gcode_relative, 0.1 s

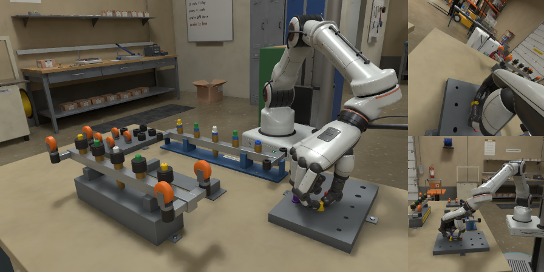R 560 520 25, 8 -3 -100, 96 -25 8, 0, tips 25 50 154, 26 80 156, 9 62 104, -14 57 93, -30 56 84. Base. Camera 1085 815 402, -56 -76 -33, -79 61 -5

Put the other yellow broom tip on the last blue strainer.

G91 G1 X0.3 Y0.0 Z2.4 A0.0 B0.0 C0.0 S0.1
M100 (thumb) 0.1 0.9 -0.3
M100 (index) 0.2 -1.1 -0.4
M100 (middle) 0.0 0.4 -0.9
M100 (ring) 0.0 0.0 -1.1
M100 (little) 0.4 0.5 -1.1
